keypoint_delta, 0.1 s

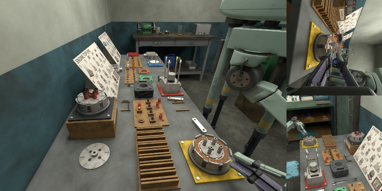R 267 339 226, -47 24 85, -11 -97 22, 12. Base. Camera 431, 0 51 86, 100 -1 0

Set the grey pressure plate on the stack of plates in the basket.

R500496499501500501500500501 B500500500
